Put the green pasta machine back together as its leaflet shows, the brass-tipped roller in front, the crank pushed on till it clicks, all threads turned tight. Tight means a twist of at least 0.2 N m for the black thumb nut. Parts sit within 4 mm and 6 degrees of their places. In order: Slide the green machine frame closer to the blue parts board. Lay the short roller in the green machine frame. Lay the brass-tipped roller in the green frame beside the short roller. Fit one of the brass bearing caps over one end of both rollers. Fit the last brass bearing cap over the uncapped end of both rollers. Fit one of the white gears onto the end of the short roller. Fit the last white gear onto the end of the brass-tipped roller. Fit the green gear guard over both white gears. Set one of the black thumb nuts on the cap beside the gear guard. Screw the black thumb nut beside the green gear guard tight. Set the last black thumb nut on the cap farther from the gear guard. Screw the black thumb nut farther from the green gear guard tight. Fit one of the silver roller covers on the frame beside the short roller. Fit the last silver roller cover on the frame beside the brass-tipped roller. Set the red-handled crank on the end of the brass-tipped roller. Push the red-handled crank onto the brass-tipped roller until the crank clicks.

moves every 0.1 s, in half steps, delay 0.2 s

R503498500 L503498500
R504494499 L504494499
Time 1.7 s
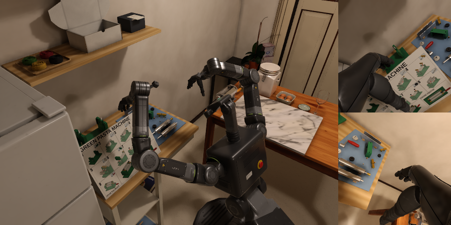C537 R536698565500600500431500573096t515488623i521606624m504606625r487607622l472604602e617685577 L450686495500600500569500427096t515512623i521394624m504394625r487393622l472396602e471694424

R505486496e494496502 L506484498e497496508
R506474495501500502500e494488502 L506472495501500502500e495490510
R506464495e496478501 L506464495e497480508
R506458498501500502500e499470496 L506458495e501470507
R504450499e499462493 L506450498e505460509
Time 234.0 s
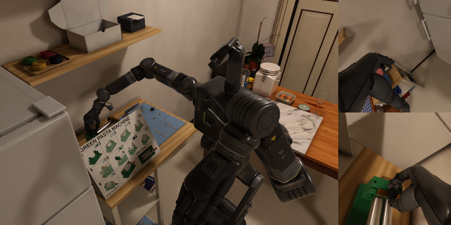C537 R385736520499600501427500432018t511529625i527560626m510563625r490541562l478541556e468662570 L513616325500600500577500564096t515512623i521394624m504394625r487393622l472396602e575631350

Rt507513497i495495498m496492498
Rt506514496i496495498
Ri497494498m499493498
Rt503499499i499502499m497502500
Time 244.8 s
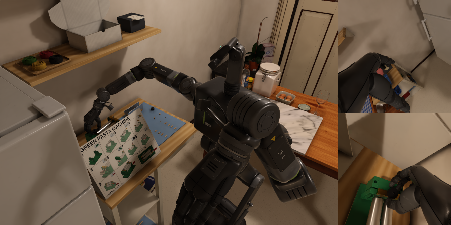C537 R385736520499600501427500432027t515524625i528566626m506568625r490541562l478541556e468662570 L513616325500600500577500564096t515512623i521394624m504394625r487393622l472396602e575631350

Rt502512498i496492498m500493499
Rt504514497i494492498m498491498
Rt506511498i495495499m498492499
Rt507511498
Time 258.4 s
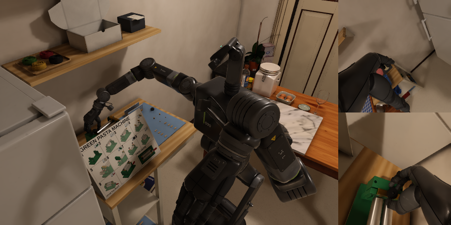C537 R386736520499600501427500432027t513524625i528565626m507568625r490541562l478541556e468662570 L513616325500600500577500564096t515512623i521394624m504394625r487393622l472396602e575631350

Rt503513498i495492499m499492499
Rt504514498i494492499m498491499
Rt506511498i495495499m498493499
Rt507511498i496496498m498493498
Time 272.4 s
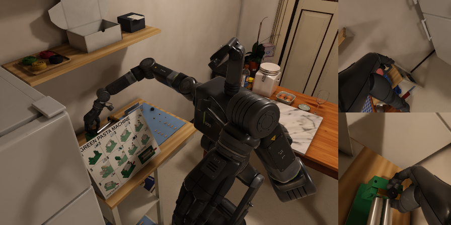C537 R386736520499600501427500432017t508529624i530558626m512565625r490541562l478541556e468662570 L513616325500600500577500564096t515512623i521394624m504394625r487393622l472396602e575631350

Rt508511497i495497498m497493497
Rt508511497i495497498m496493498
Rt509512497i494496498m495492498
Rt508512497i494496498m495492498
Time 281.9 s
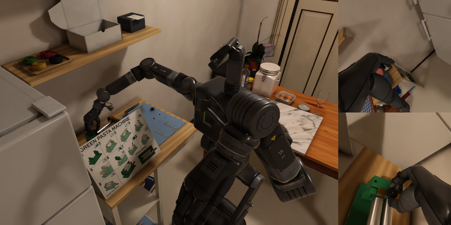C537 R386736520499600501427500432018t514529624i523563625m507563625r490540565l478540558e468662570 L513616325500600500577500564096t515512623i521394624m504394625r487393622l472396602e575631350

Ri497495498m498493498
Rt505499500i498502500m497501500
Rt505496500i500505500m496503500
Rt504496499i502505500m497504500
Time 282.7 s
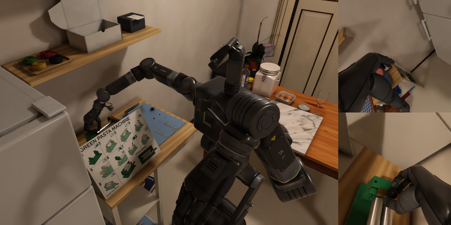C537 R385736520499600501427500432027t520525624i522569625m500565625r490540565l478540558e468662570 L513616325500600500577500564096t515512623i521394624m504394625r487393622l472396602e575631350

Rt495506500i503493500m506499500
Rt501510499i497493499m502494499
Rt504514498i494492498m499491498
Rt507512498m498492498
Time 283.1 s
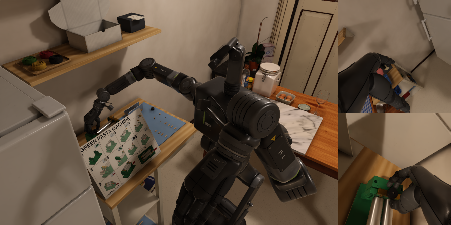C537 R385736520499600501427500432022t507528624i531561625m512569625r490540565l478540558e468662570 L513616325500600500577500564096t515512623i521394624m504394625r487393622l472396602e575631350

Ri497496499
Rt507510498i497497499
Rt508511497i496497498m496493498
Rt509511496i495498498m495492498
Rt509512496i494498498m495492498
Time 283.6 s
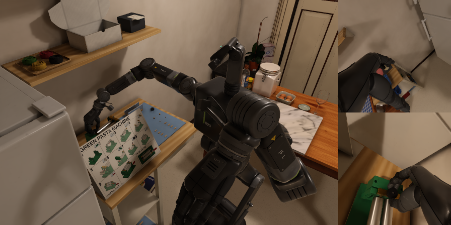C537 R386736520499600501427500432018t509530624i528560625m511565625r490540565l478540558e468662570 L513616325500600500577500564096t515512623i521394624m504394625r487393622l472396602e575631350

Rt509512497i494497499m496491498
Rt509513497i495497499m496491498
Ri496496499m497491498
Rt506512497m498494498
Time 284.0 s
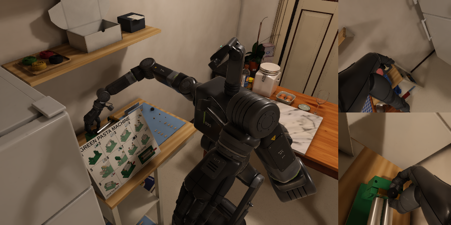C537 R386736520499600501427500432019t513528624i522563625m506563625r490540565l478540558e468663570 L513616325500600500577500564096t515512623i521394624m504394625r487393622l472396602e575631350

Rt506506499i499500499m498497499
Rt508499500i500505500m497501500
Rt508497500i500506500m497503500
Rt503497500i502504500m499504500
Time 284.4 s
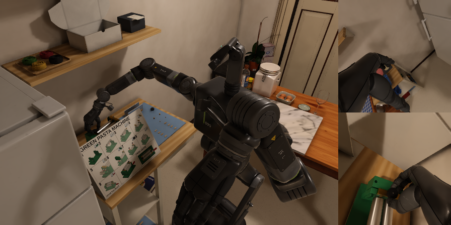C537 R386736520499600501427500432019t514528624i519564625m501561625r490540565l478540558e468663570 L513616325500600500577500564096t515512623i521394624m504394625r487393622l472396602e575631350

Rt498497500i504501500m502504500
Rt495498500i506499500m504504500
Rt494499500i505498500m504504500
Rt501500500i499500500m499500500
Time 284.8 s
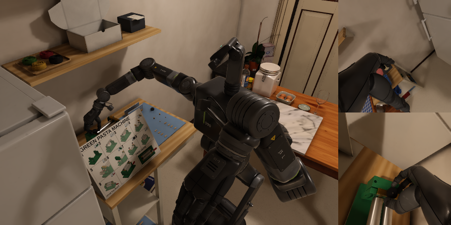C537 R385736520499600501427500432027t521525624i521570625m499564625r490540565l478540558e468662570 L513616325500600500577500564096t515512623i521394624m504394625r487393622l472396602e575631350

Rt498499500i499501500m503503500r500500501l500499501
Rm504503500
Rt497500500m504502500
Rl501500501
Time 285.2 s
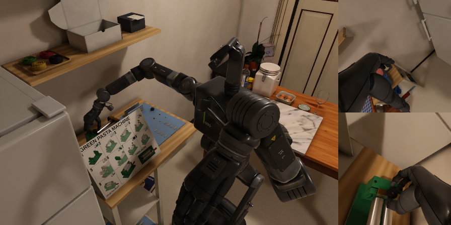C537 R385736520499600501427500432029t518524624i523569625m502567625r490540565l478540558e468662570 L513616325500600500577500564096t515512623i521394624m504394625r487393622l472396602e575631350

Rt500502500m501498500
R503498501t500505500i500497500m500496500
Rt500505500m500495500
Rt500505500i500497500m500495500
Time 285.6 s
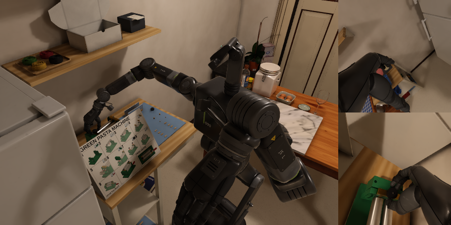C537 R385736520499600501427500432029t515525624i524570625m506568625r490540566l479539559e468662570 L513616325500600500577500564096t515512623i521394624m504394625r487393622l472396602e575631350

Rt500499500i500497500m500495500
Ri500497501m501500500
Ri500497501
Ri500495500m500501500
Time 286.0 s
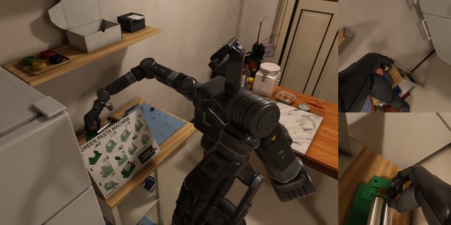C537 R386736520499600501427500432022t515527625i524565625m506564626r490540566l479539559e468662570 L513616325500600500577500564096t515512623i521394624m504394625r487393622l472396602e575631350

Rt500501500i500498500m499499500
Rt501510498i499495498m499495498r500500499l500500499
Rt501516496i499492497m499492497r500500497l500500497
Rt501513497i499493498m500494498
Rt501515496i499492498m500494498r500500497l501500497
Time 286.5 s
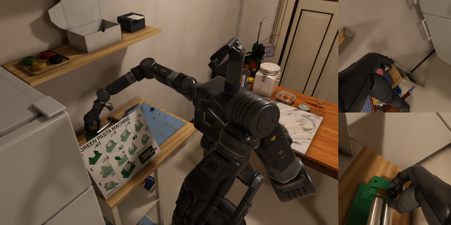C537 R385736520499600501427500432020t515528624i524563626m506563625r490540566l479539559e468662570 L513616325500600500577500564096t515512623i521394624m504394625r487393622l472396602e575631350

Rt501517495i498491497m500493497r500500497l501501498
Rr500500497l501501498
Rt501518495i498489497m500491497r500500497l500500498
R502496499500502500500r500500497l500500498
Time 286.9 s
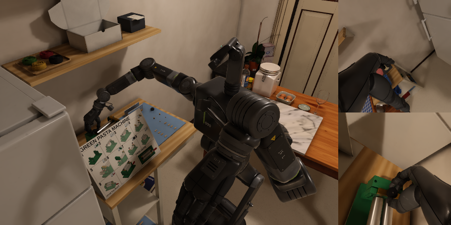C537 R386736520499600501427500432019t515529624i524563625m506563625r490540562l479540555e468662570 L513616325500600500577500564096t515512623i521394624m504394625r487393622l472396602e575631350

R502496499500512500500
R503498501500526500500r500501498l500501498
R503498501501534502500
R503498501501536502500
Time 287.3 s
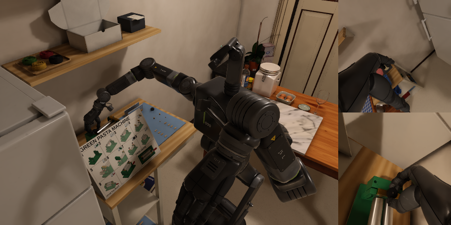C537 R386736520499600501423500436018t515529624i523562626m507562625r491540559l479540553e468662570 L513616325500600500577500564096t515512623i521394624m504394625r487393622l472396602e575631350

R503496501500536500500t504521493m499489495r499501499l500501499
R501496502498536501500t506523492i498489496m499488495
R501498502498536501500t507525491i498488496m499486494r499501499
R501496502500536500500t508525491r500501499
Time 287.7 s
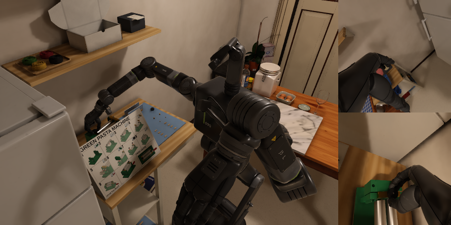C537 R386736519499600501410500456018t511529624i524561625m507564626r490541557l479541551e469661571 L513616324500600500577500564096t515512623i521394624m504394625r487393622l472396602e575631350

R501496502500536500500i498489496
R501496502501536502500t510525492r500501499
R502496504501536502500
R502496504500534500500t512525491m498485493
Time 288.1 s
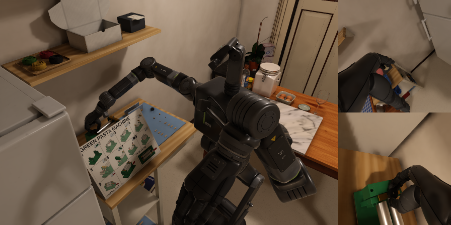C537 R386736519499600501402499478017t510530624i524560625m507564626r490542556l478542551e468662571 L513616324500600500577500564096t515512623i521394624m504394625r487393622l472396602e575631350

R502496504500524500500
R501496502500516500500
R501496502500512500500t513525491i497489496m500487494
R501496502500510500500
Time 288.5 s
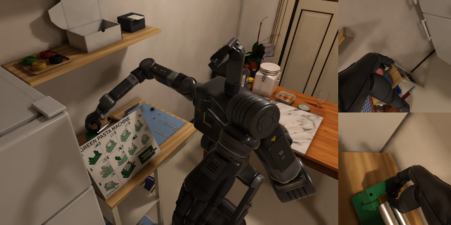C537 R386736519499600501400499497016t510530624i525560625m505562625r490543556l478542551e467663570 L513616324500600500577500564096t515512623i521394624m504394625r487393622l472396602e575631350

R501496502500510500500t514525491
R501496502500510500500
R501496502500510500500t515525490i496488495
R501496502500510500500
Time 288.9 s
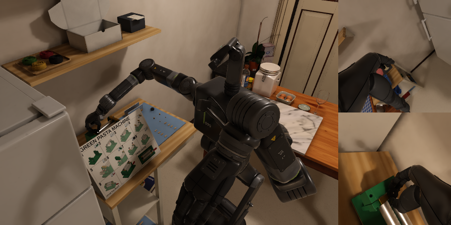C537 R386736519499600501400499503016t510530624i525560625m506562625r490543556l478542551e467663569 L513616324500600500577500564096t515512623i521394624m504394625r487393622l472396602e575631350

R501496502500510500500
R501496502500510500500t516525490
R501496502500510500500
R501496502500512500500
